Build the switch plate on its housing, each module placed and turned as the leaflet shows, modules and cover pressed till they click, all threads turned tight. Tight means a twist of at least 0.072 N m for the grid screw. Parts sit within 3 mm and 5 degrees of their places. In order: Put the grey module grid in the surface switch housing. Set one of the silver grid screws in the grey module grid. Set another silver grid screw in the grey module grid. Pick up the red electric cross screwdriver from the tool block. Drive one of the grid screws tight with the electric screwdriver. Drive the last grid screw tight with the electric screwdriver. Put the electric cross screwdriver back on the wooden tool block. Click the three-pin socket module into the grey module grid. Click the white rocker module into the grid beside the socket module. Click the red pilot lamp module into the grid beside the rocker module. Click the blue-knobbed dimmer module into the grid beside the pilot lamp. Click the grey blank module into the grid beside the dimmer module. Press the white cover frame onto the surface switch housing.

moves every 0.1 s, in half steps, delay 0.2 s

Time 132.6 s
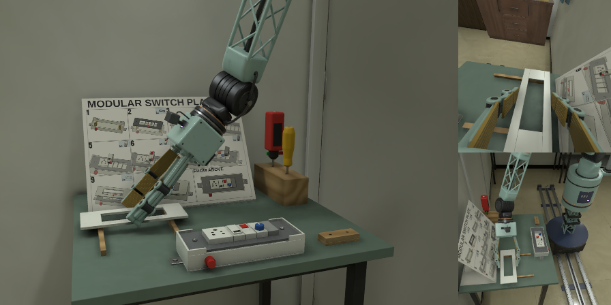C512 R449575469436573477465500594091e549409455

R587466444501498499500
R591474439501496499500
R592476438
R592480441499496499500
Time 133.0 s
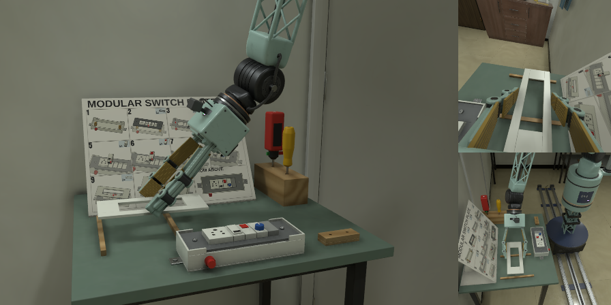C512 R463567461434572481468496595091e555396451

R594482439499496499500
R594486439501496499500
R592490438
R591496439501498499500
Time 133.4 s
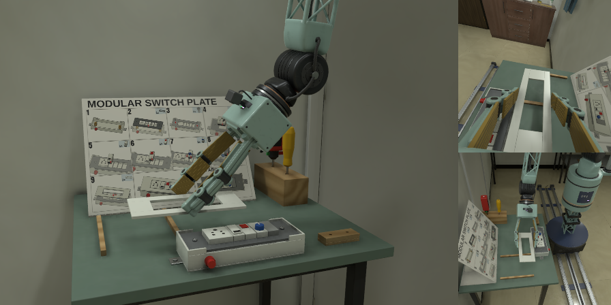C512 R483562449433572482467493594091e561386447

R585502445
R565510459
R540516474499498499500
R515518487
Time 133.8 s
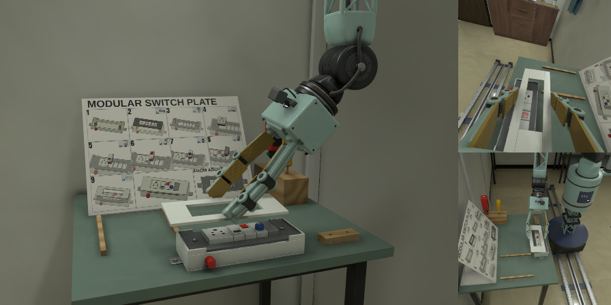C512 R502560437433573484468490594091e564381446

R504512496
hold
hold
hold
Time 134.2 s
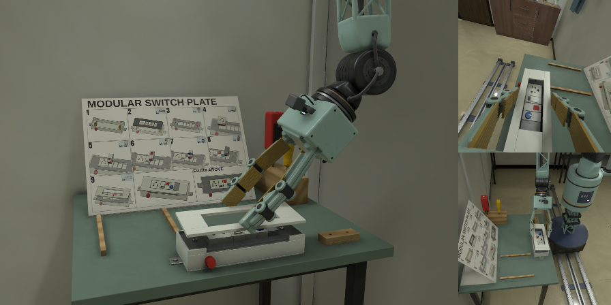C512 R507563433433573484467491594091e563384447

R500512500
R500524500
R499526501500500500500
R499518501
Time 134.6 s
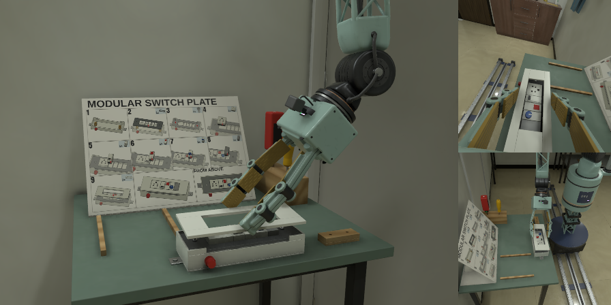C512 R508564433434573483467491594091e562384448

R500508503
R499504504
R499502504493500496500
R499506504488500495500
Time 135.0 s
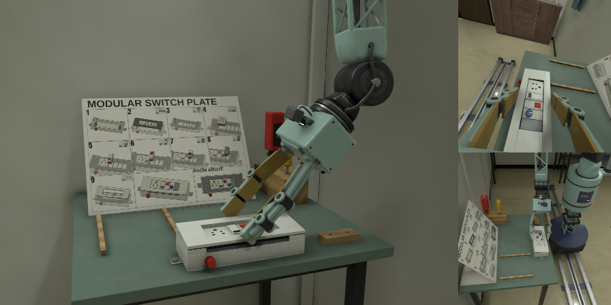C512 R507568433434573483467491594091e560389450

R500506503490500496500
R500504500496500499500
hold
hold
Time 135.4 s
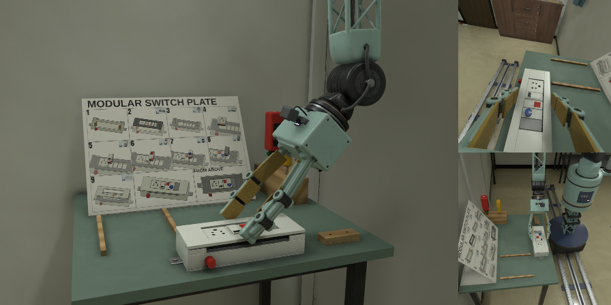C512 R507569434436573478466499594091e562389452

hold
R500502500
R500510500
R500518500
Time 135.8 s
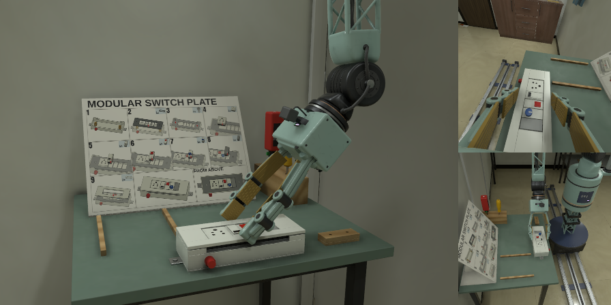C512 R507569434436574478466499594091e562389452

R500520500
R500516500
R500506500
R500496500
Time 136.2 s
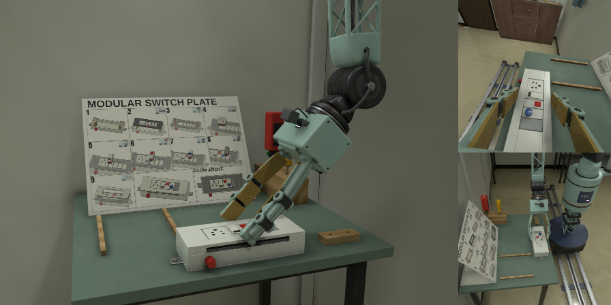C512 R507570434435573477466500594091e562390454

R500494500
hold
hold
R500498500
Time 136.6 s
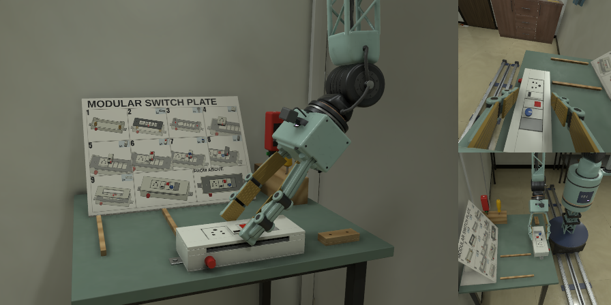C512 R507570434436574478466500594091e562389453

R500502500500500500517
hold
hold
hold
hold
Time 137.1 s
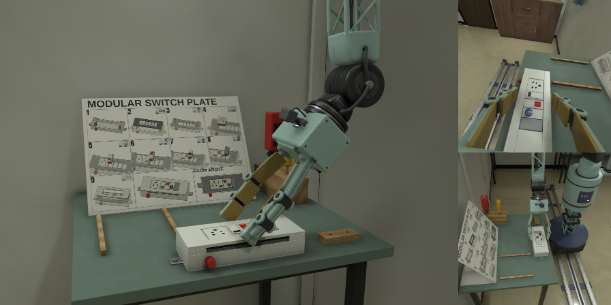C512 R507570434436574477466500594104e562389453

hold
R504488501
R509470502
R519442506
R527422509
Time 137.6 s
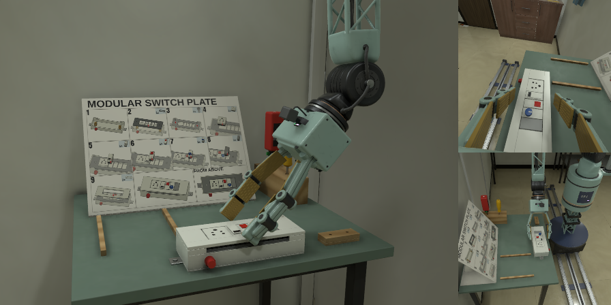C512 R508568434436574478466500594108e562389452

R535406513
R537400513
R535404513
R530416511
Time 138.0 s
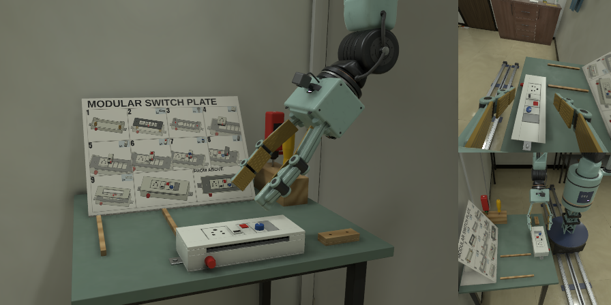C512 R514551436436574478467499594108e574374448

R523440507
R514460505
R506480503
hold
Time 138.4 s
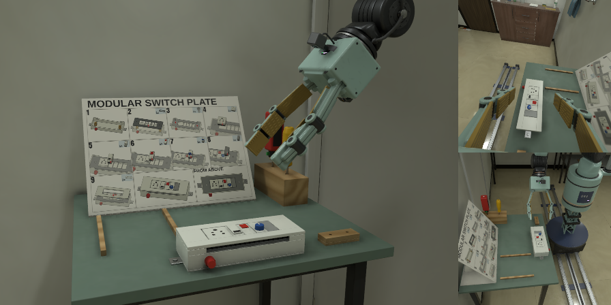C512 R520535438436574478467499594108e589358442

hold
hold
hold
hold
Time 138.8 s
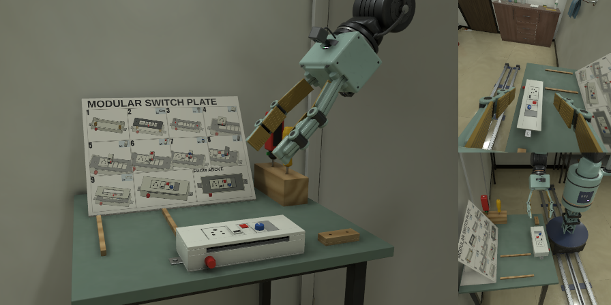C512 R520534439436574478466500594108e591356441

hold
hold
hold
hold
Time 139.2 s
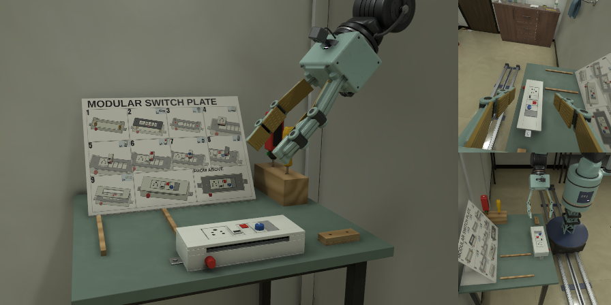C512 R520534439436574477466500594108e591356441

hold
hold
hold
hold
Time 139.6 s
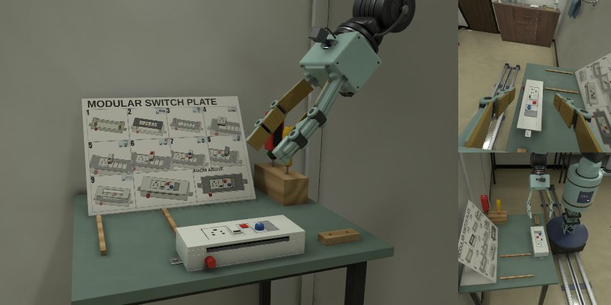C512 R520534439436574477466500594108e591356441

done
